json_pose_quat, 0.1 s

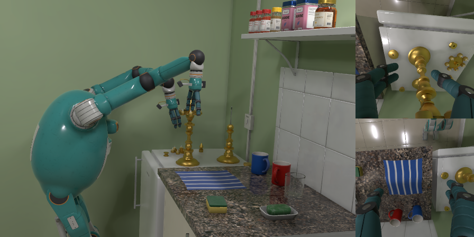R 510 -321 367, 0 0 -100, 0 100 0, 126, tips 0 -75 146, 12 74 147, -12 74 147. L 505 29 236, 24 5 -97, -4 100 4, 65, tips 0 42 141, 12 -40 142, -12 -40 142. Base. Camera 28 -2097 633, 22 96 -17, 98 -22 4
{"right": {"position": [0.510, -0.321, 0.367], "rotation": [0.000, 0.000, 1.000, 0.000], "gripper": 0.126, "thumb": [0.000, -0.075, 0.146], "index": [0.012, 0.074, 0.147], "middle": [-0.012, 0.074, 0.147]}, "left": {"position": [0.505, 0.029, 0.236], "rotation": [0.121, -0.019, 0.992, 0.021], "gripper": 0.065, "thumb": [0.000, 0.042, 0.141], "index": [0.012, -0.040, 0.142], "middle": [-0.012, -0.040, 0.142]}, "base": [0.000, 0.000, 0.000]}

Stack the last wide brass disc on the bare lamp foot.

{"left": {"position": [0.516, 0.001, 0.195], "rotation": [0.125, -0.007, 0.992, 0.018], "index": [0.012, -0.040, 0.143], "middle": [-0.012, -0.041, 0.142]}}
